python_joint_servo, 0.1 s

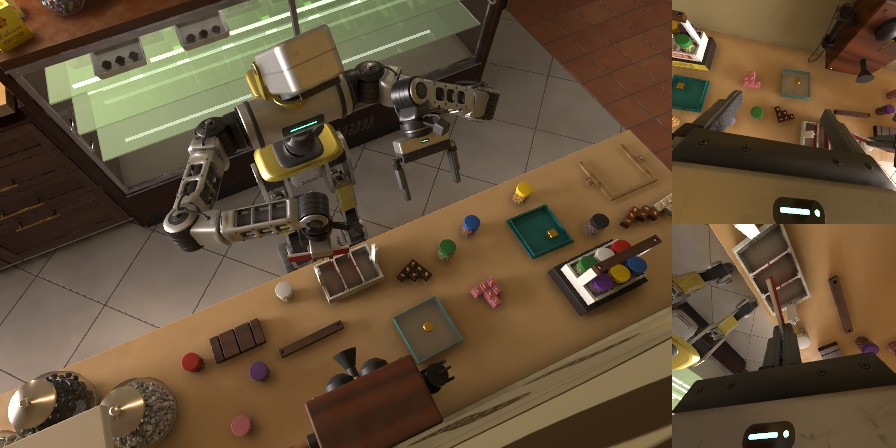R joints 102 27 -83 97 -78 101 -4, 426 -84 209, 0 -1 -100, 97 -25 0, 2. L joints 93 46 -48 123 -109 110 60, 442 189 347, 71 -4 -70, -5 -100 0, 110. Torso joints 427. Base. Camera 852 -161 1165, -45 13 -89, 39 92 -7
right.servo_j([1.778, 0.480, -1.450, 1.689, -1.362, 1.771, -0.074])
right.gripper.move(0.002)
left.servo_j([1.615, 0.811, -0.835, 2.155, -1.904, 1.911, 1.055])
left.gripper.move(0.110)
torso.move(0.427)
base.move(0.000, 0.000, 0.000)

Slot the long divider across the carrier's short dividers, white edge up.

right.servo_j([1.825, 0.372, -1.460, 1.643, -1.319, 1.752, -0.164])
right.gripper.move(0.000)
left.servo_j([1.617, 0.810, -0.834, 2.153, -1.902, 1.913, 1.054])
torso.move(0.426)
